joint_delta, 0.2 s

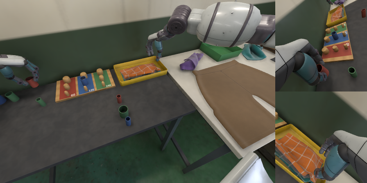R joints 113 79 -85 110 66 -57 37, 718 -462 128, 0 0 -100, 100 0 0, 52, tips 21 22 153, 30 94 154, 6 94 154. L joints 108 40 -73 70 107 -67 -50, 884 191 112, 2 -4 -100, -29 96 -4, 24, tips 21 -35 153, 30 -78 155, 6 -80 155. Torso joints 382. Head -32 49. Camera 219 -41 530, 56 -35 -75, -52 -85 0

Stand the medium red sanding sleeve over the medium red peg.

R499500499500499502501501t500500500i500500500m500499500 L500494493539492514535485t501490498i500505498m500504499 T501
